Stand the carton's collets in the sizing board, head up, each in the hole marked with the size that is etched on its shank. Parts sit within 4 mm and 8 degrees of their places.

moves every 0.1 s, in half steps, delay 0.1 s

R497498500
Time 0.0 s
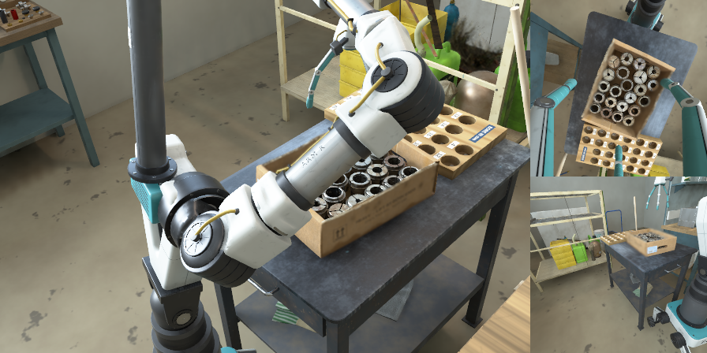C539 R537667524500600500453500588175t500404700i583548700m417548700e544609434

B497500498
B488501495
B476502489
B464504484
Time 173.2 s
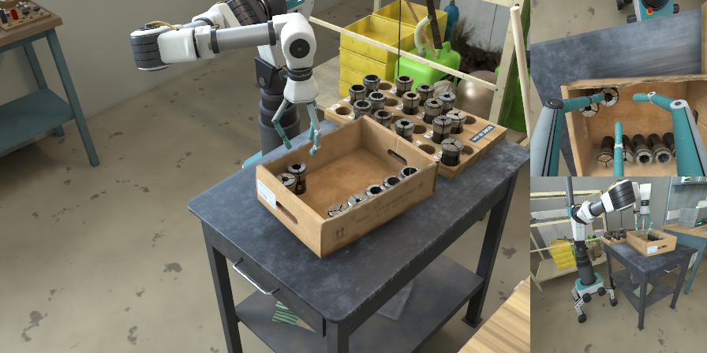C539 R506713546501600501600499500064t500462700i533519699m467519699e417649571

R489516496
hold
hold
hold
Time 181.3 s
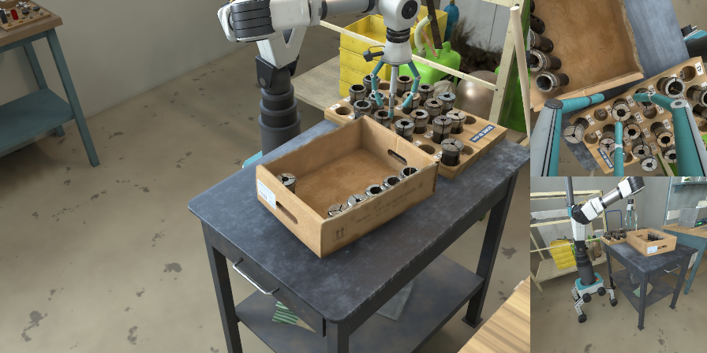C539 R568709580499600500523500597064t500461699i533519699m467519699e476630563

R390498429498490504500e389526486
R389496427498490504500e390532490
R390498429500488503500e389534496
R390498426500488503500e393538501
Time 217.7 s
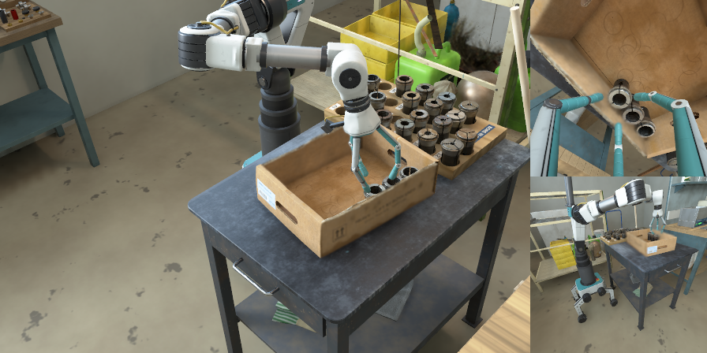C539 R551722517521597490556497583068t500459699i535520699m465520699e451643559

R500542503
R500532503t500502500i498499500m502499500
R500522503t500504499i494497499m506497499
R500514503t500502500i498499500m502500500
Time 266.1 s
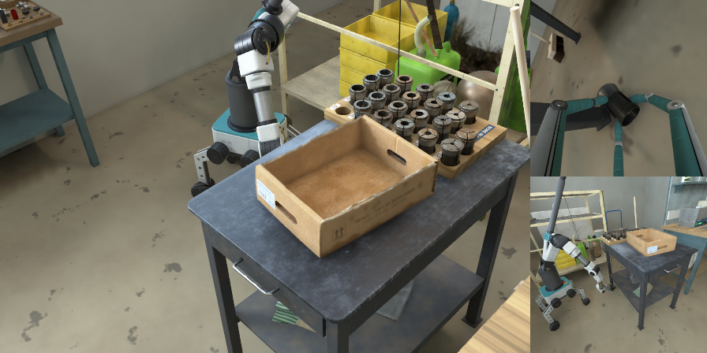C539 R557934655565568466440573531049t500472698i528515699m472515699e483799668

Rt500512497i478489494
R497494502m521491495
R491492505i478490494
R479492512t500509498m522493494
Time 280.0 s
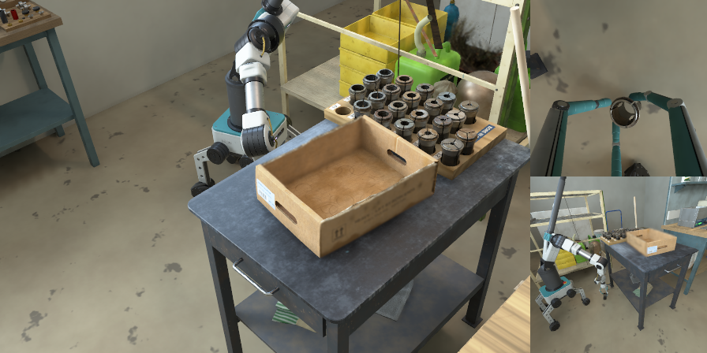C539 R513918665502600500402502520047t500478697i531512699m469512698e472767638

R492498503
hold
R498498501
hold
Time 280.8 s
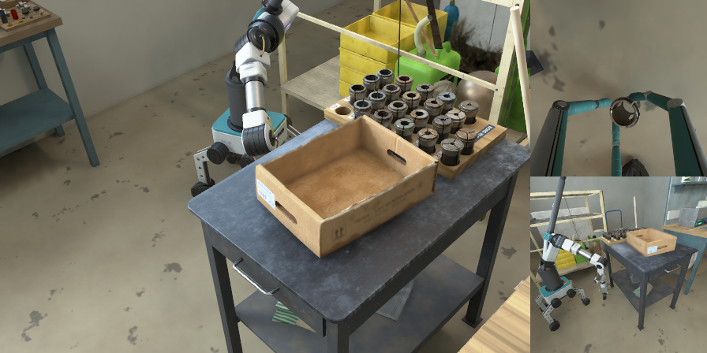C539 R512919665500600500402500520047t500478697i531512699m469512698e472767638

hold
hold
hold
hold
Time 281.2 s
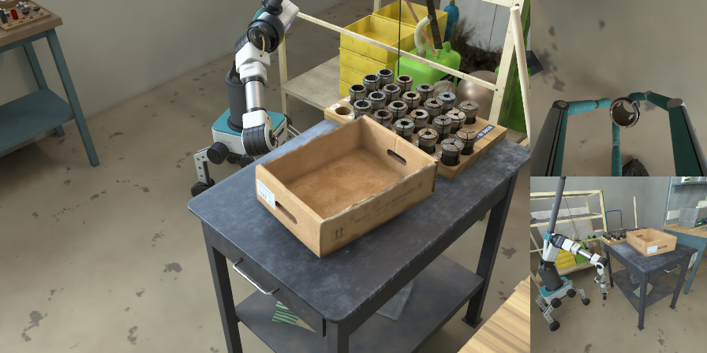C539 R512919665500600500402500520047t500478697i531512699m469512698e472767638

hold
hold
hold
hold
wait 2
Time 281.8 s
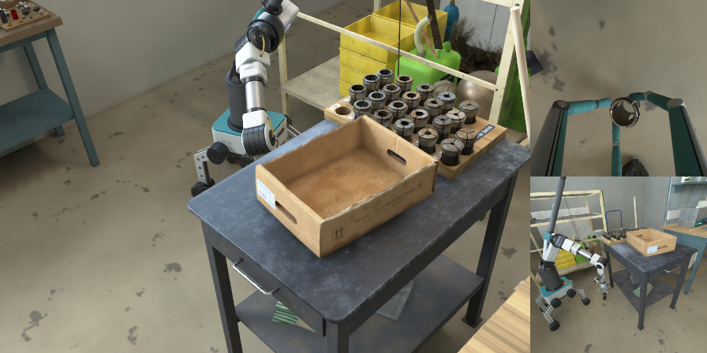C539 R512919665500600500402500520047t500478697i531512699m469512698e472767638

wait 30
R496498501499500493500
R490502503498500484500
R487508503494500474500
R488512502494500467500
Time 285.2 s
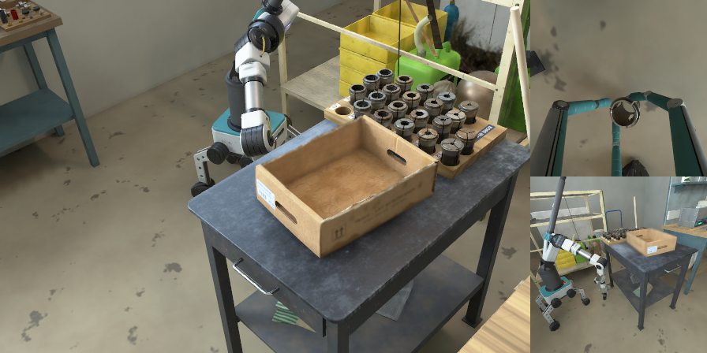C539 R512919665506600499402506520047t500478697i531512699m469512698e466769639

R490514503493500462500
R488514502493500462500
R490514503494498474500
R492514499498500484500
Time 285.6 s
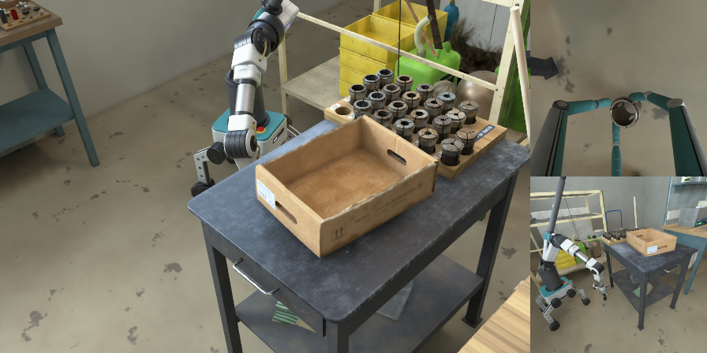C539 R512922665526596495406527519047t500478697i531512699m469512698e452775645

R497510500
R498508501i484496497
R500504503t500494501i490500498m511500498
Rt500483502i501507500m499506500
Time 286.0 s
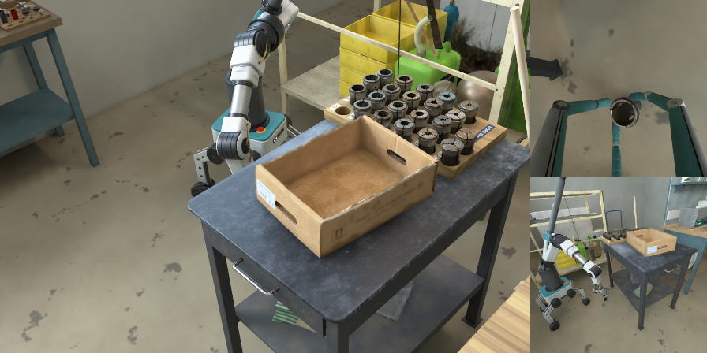C539 R511925665530595494407531519046t500478697i531511699m469512698e449777647

Rt500477503i509511501m491511501
Rt500482502i511511501m490511501
Rm491507501
Ri503502500m497502500
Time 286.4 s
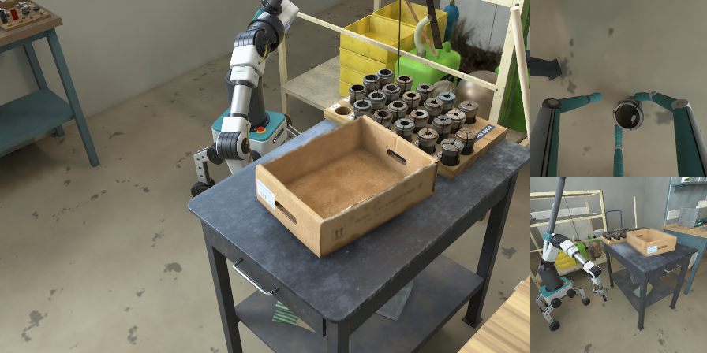C539 R511925665530595494407531519080t500454700i540523700m460523699e449777647

hold
R500496500498500501500
R500496500500500510500
R498498501505500522500
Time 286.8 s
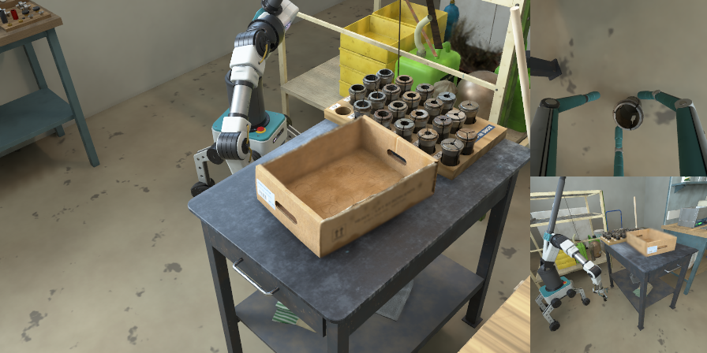C539 R511925665529596494406530519083t500453700i541524700m459524699e450777646

R497498502506500533500
R492498503507500541500
R490498500505498539500
R490498500506498533500
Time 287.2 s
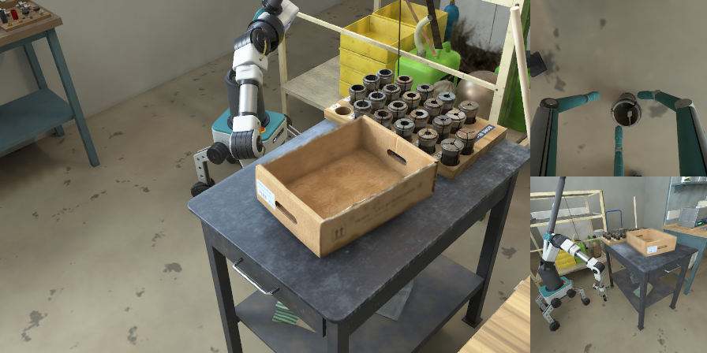C539 R509925666510600498402510520083t500453700i541524700m459524699e466773642

R492496499505500522500e552492495
hold
hold
R501498502498500501500
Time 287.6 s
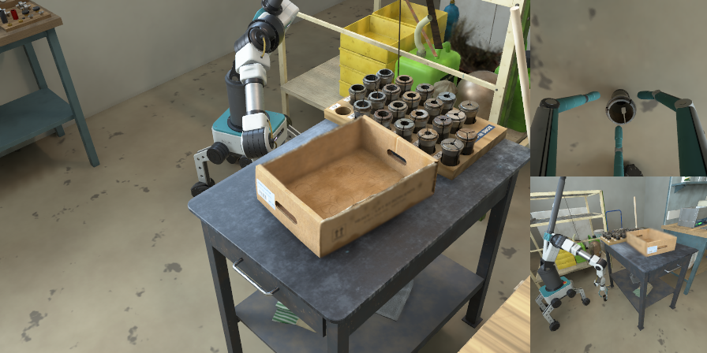C539 R507925666500600501402500520083t500453700i541524700m459524699e471772641

R501498502
hold
hold
R497498502t500502500i498499500m502499500
R495498504t500508499i491494499m509494499
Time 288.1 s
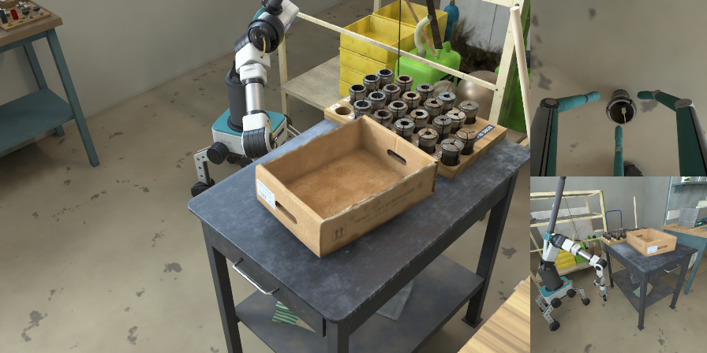C539 R507925666500600500402500520082t500453700i541524700m459524699e472772641

R492498503t500505500i496498500m504497500
R492498503t500505500i495497500m505497500
Rt500500501i501501501m499501501
Rt500499500
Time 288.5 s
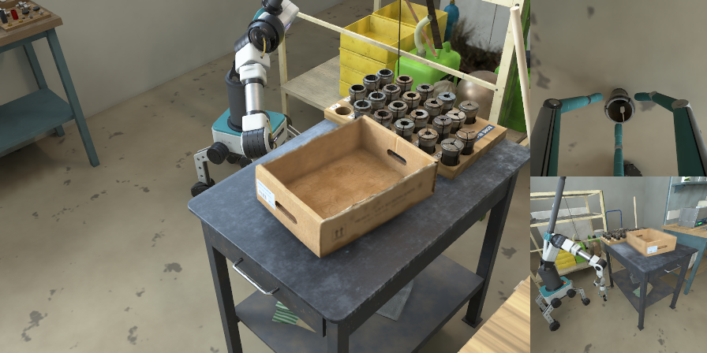C539 R506926667500600500402500520068t500460700i535520699m465520699e471772641

R498496501
Rt500504500i497498500m503498500
Rt500509500i495497500m505497500
Rt500505500
Rt500505500i495497500m505497500
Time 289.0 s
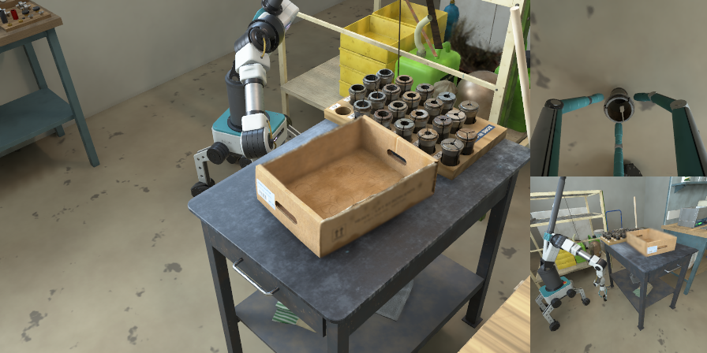C539 R506926667500600500402500520061t500465700i532519700m468519700e471772641

Rt500501500i498499500m501499500
Rt500508498i492495498m508495498
Rt500515496i483490495m517490495
Ri482490495m517491496
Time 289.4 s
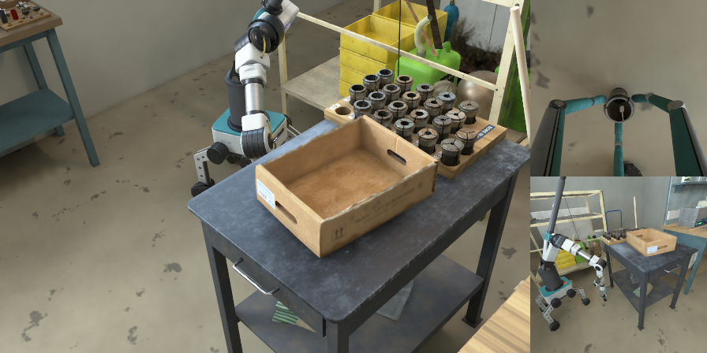C539 R506926667500600500402500520052t500469699i529517699m473515699e471772641

Rt500515497i481488495m517490496
R500486500t500519496i475485492m523487493
R500476500t500520495i474484492m524486492
R500456500
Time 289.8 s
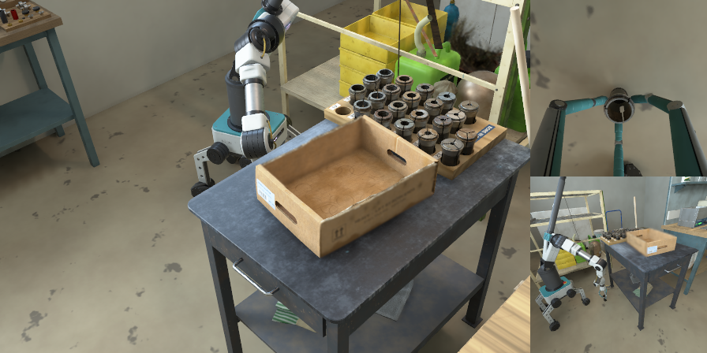C539 R506925667500600500402500520049t500471698i527517699m474515699e470771640

R500446500t500519495m525486492
R498448501
R498460501
hold
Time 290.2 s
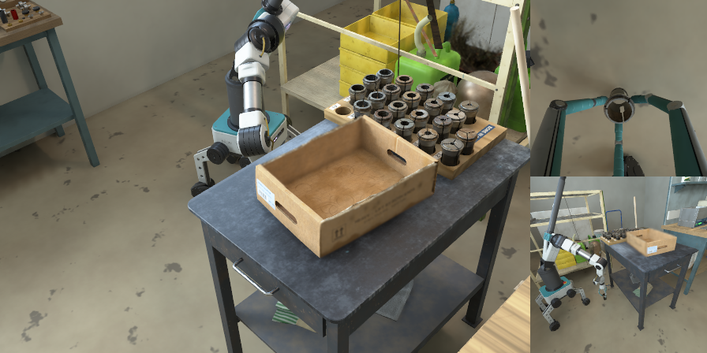C539 R506917667500600500402500520049t500471698i527517699m474515699e468766637

R498488501
hold
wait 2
R502492499
R504486499e495496504
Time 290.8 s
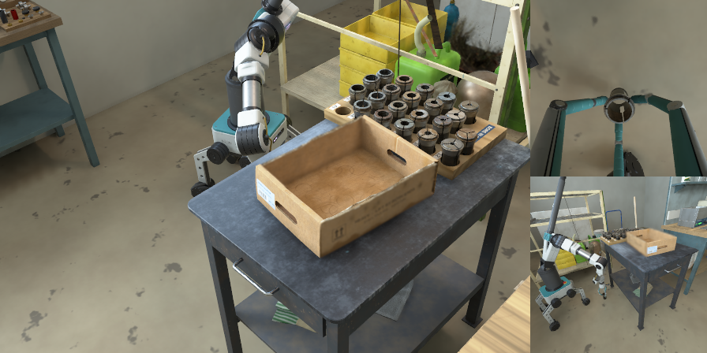C539 R506916667500600500402500520049t500471698i527517699m474515699e467765637

R506476498499500498500e491486507
R504464499e490476510
R503454498499500498500e492462512
R504444499499500498500e493452513
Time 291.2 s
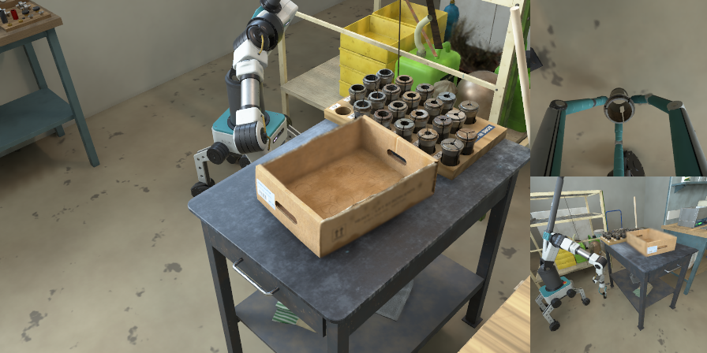C539 R507912666501600500402501520049t500471698i527517699m474515699e465761638

R503436500e493444513
R503428500e490438510
R500430500e490440510
R500436500e493442511
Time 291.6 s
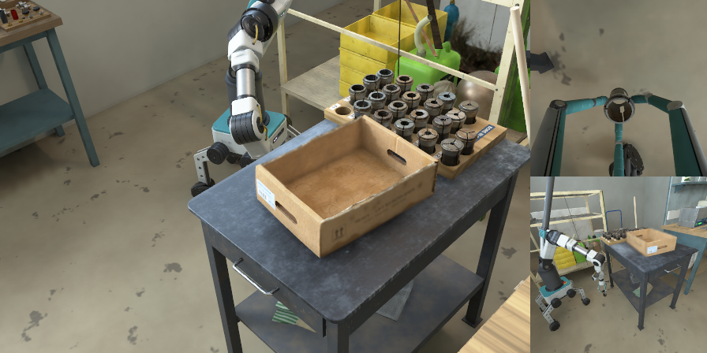C539 R508901666501600499402502520049t500471698i527517699m474515699e463750640

R500444500e498448514
R500446500e500448516
R498444501e498446514
R500444503e498448514
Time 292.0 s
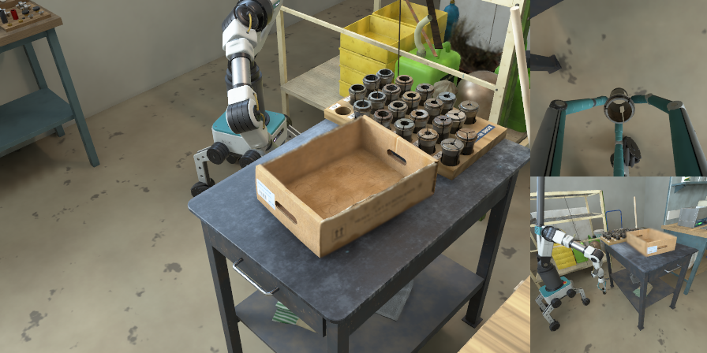C539 R508891665501600499402501520049t500471698i527517699m474515699e462741642

R498446501e498450514
R498446501e498448514
R498444501e498448514
R500446503e500448516
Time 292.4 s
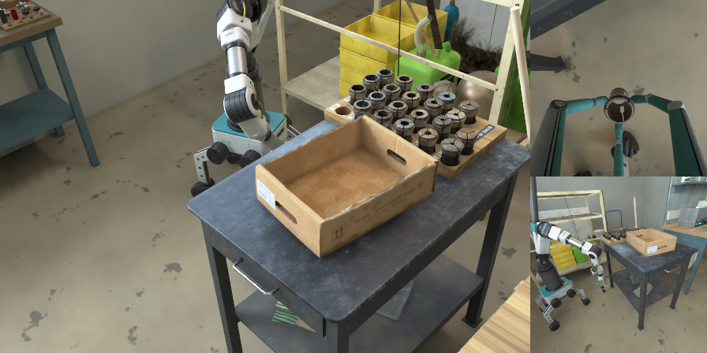C539 R508882666501600499402501520049t500471698i527517699m474515699e461732644

R498444501i475483491e500446516
R497442502e498444514
R497444502e498446514
R498448501e501450514
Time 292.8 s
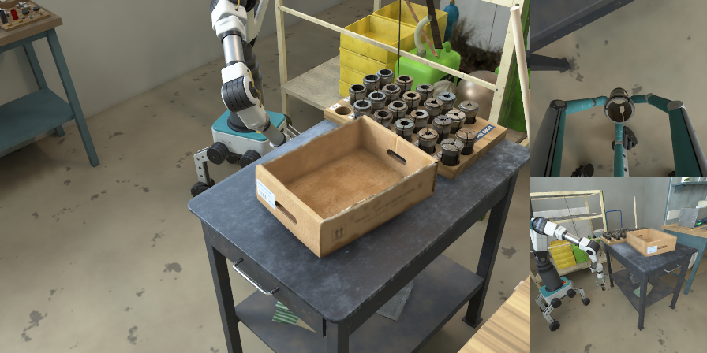C539 R508873666501600499402501520049t500471698i528516699m474516699e460722647

R498448501e501450514
R497448502e501450514
R497448502e500450516
R497446502e500448516
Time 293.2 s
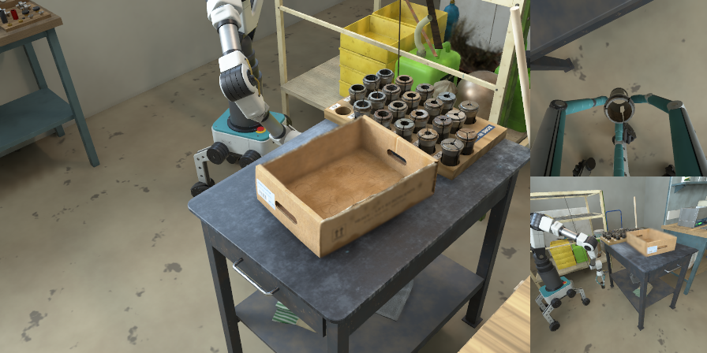C539 R508865666501600499402501520049t500471698i528516699m474516699e460714649

R497444502e500446516
R495442504e498446514
R497444502e498448514
R497444502501500502500e497448512
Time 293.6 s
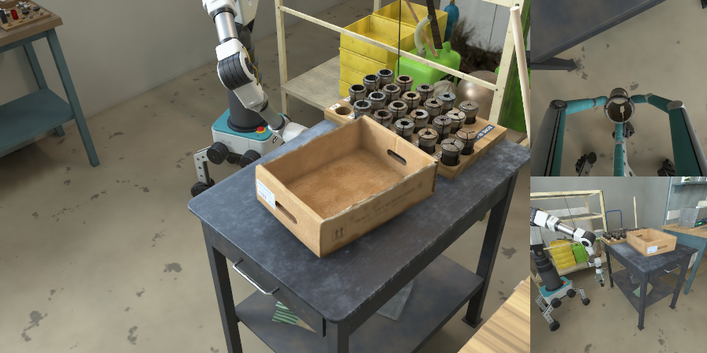C539 R507856666501600499402501520049t500471698i528516699m474516699e459704652

R497446505e498450514
R497452502e501454517
R497460502e504462518
R495472504e500476513
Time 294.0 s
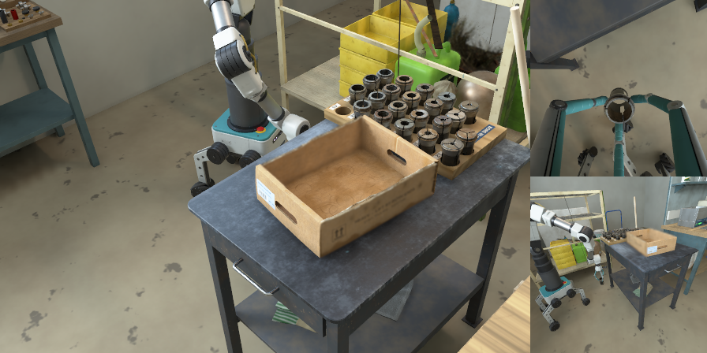C539 R507848666501600500402501520049t500471698i528516699m474516699e459696654

R495484504498500501500e499490508
Re498498504
hold
R500494500500500500500
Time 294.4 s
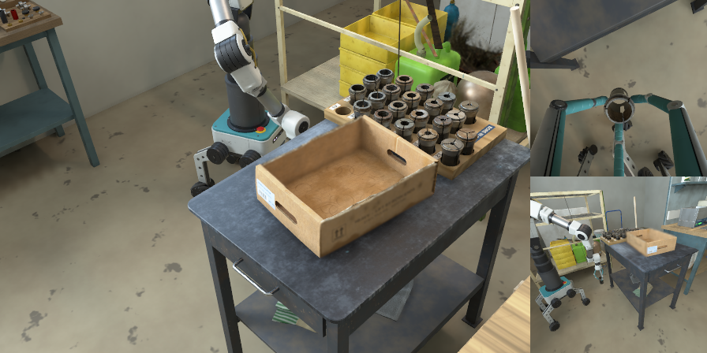C539 R506846667500600500402500520049t500471698i528516699m474516699e459695655

hold
Rt500518495i474484491m524485491
hold
R500490503
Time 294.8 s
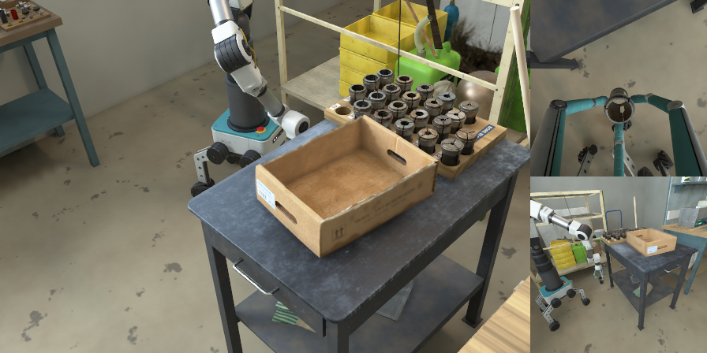C539 R506846666500600500402500520049t500470698i528516699m474515699e459695655

R497478505
R495458507500502500500
R492428509500508500500
R489400509500518500500
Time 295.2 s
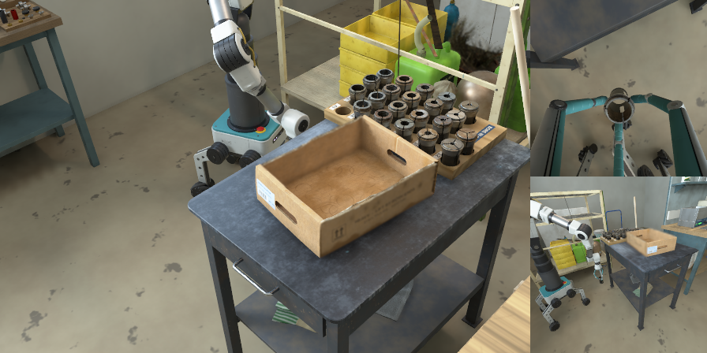C539 R506842667500600500402500520049t500470698i528516699m474515699e456691653

R490380510500528500500
R492374509500538500500
R495378507500544500500
R497384505501546502500
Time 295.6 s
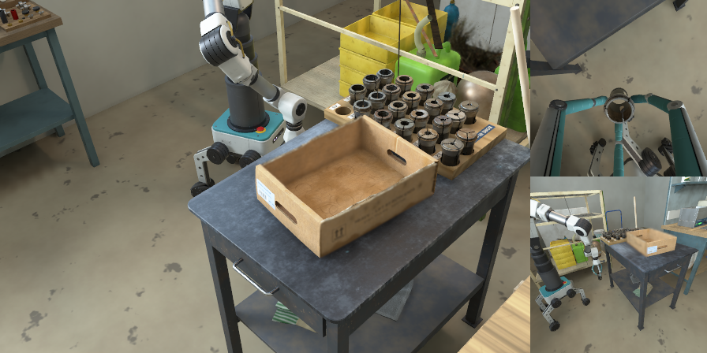C539 R504823668500600500407500537049t500470698i528516699m474515699e445680647

R495390504501546502500
R498392504501546502500
R500394503500548500500
R500394503501548502500
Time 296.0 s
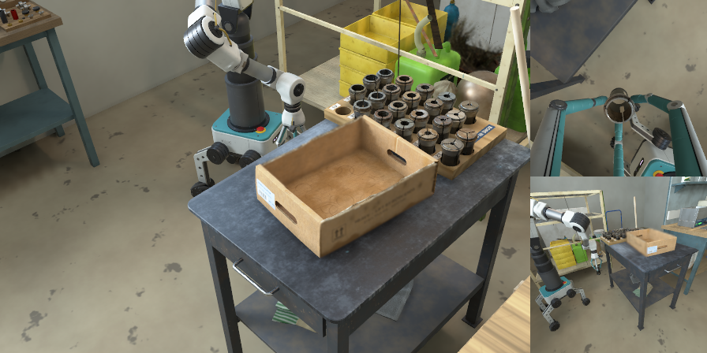C539 R504804669500600500421500561049t500470698i528516699m474515699e436672644

R501394502500548500500
R498394501501546502500
R500394500501546502500
R500392500501546502500
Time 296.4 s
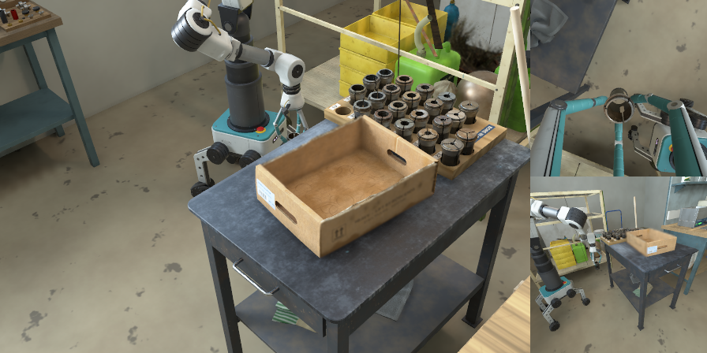C539 R504787669500600501442499581049t500470698i528516699m474515699e429665643

R503392500500548500500e465456497
R503394500500548500500
R506394498500546500500
R509394495500546500500
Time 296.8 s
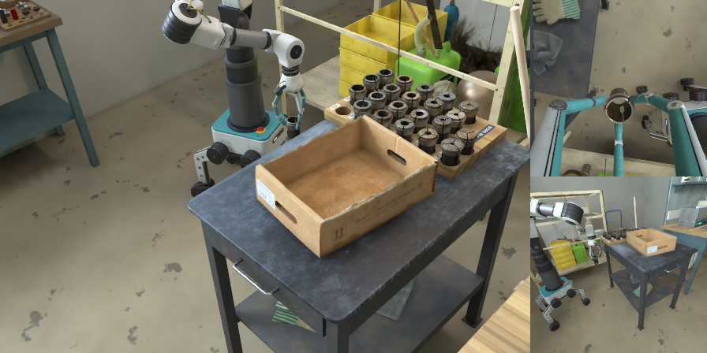C539 R504769668500600501467499594049t500470698i528516699m474515699e423658643

R509394493501546502500
R511394491503548500500
R513396490502548499500
R517396489500546500500
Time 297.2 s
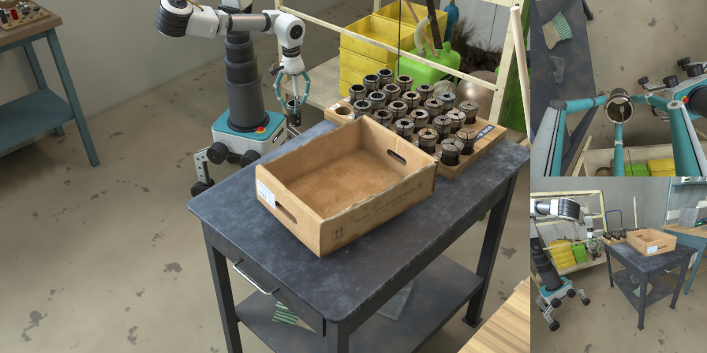C539 R506751666501600502495498600049t500470698i528516699m474515699e419654643

R518396488500546500500
R522398483500546500500
R525400480500548500500
R528400478500548500500
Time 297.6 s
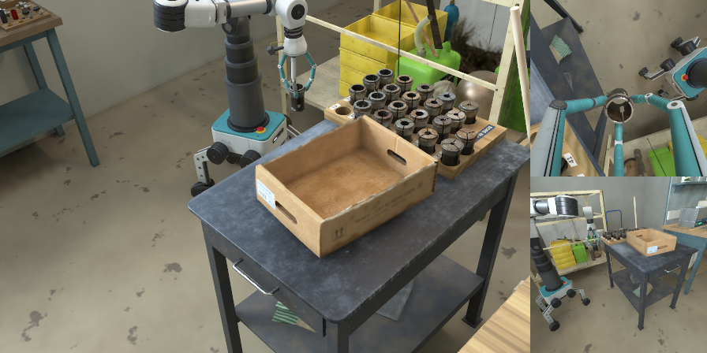C539 R509734664502600501523498597049t500470698i528516699m474515699e419650643

R533402474500548500500
R536406469500546500500e526472494
R541412465500546500500e535474495
R549416459500546500500
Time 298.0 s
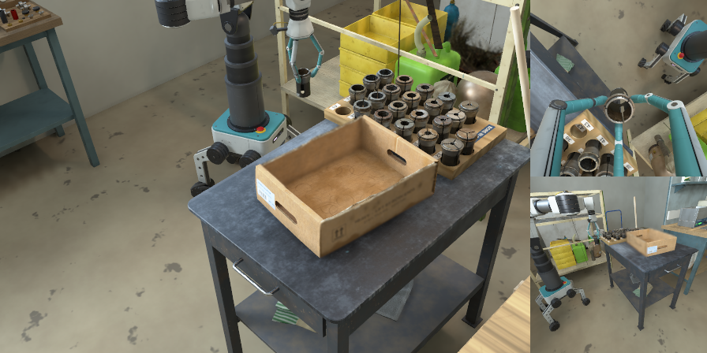C539 R515718658502600501549498587049t500470698i528516699m474515699e424646642

R561420449500546500500
R572426440500544500500
R586440429500536500500
R592454422499526498500
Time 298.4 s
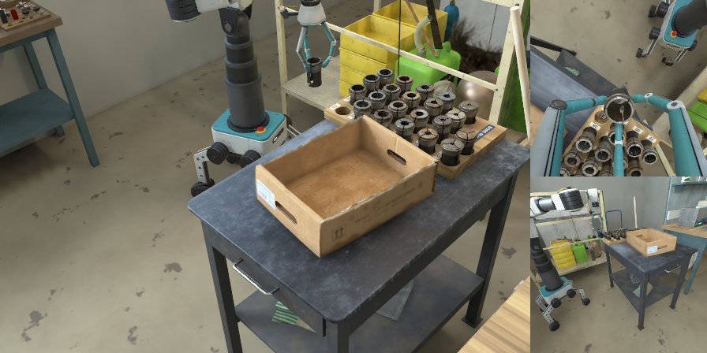C539 R526705649502600501571498571049t500470698i528516699m474515699e435643641

R590472424499514498500e587484503
R579486432
R557494452
R533496471
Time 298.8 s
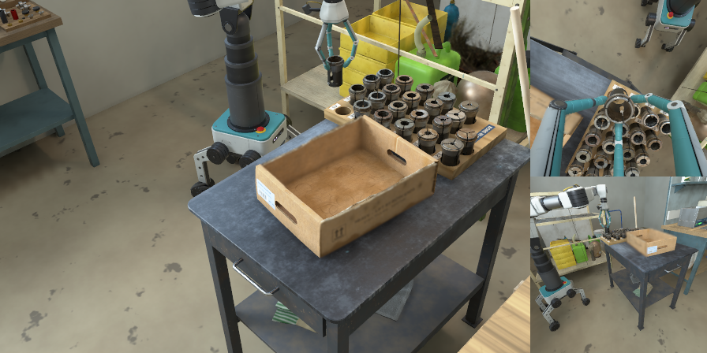C539 R541701635502600501577497564049t500470698i528516699m474515699e449640642

R514496489
hold
R501496502
hold
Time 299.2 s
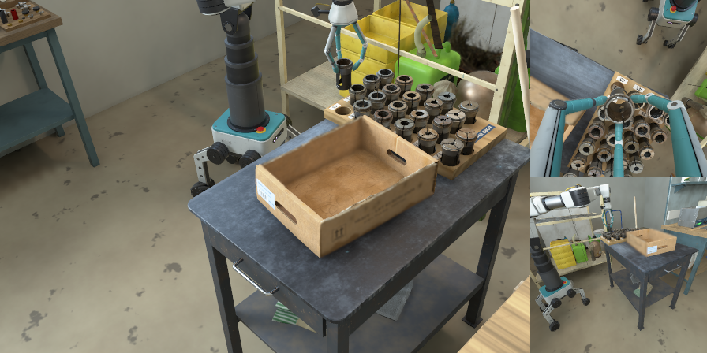C539 R544701632503600501577497564049t500470698i528516699m474515699e451640642

hold
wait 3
R497494505
R498494507
hold
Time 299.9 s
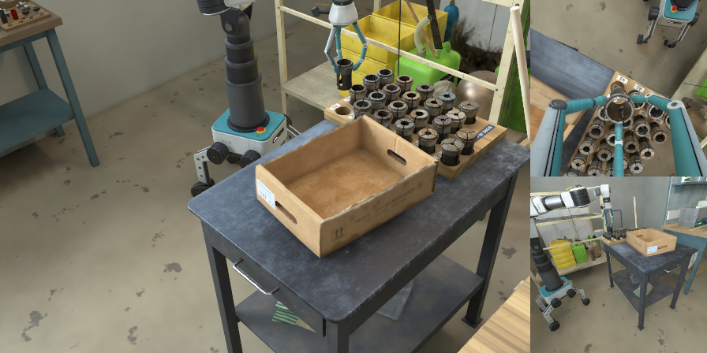C539 R544701632503600501576497564049t500470698i528516699m474515699e451640642

hold
hold
R498508501
R497524500
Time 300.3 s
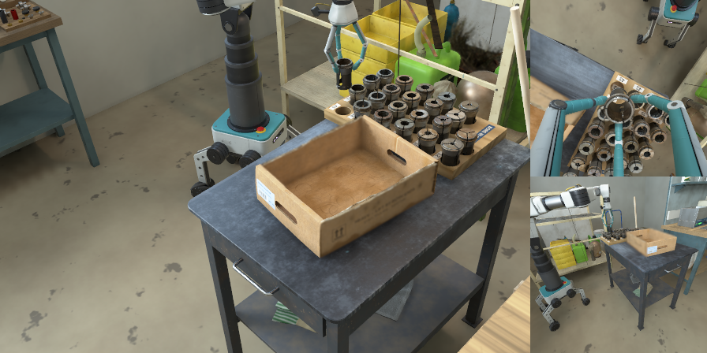C539 R544701633503600501576497564049t500470698i528516699m474515699e451641642

R496552498
R496572498498500501500
R497582500
R498578501e502524499
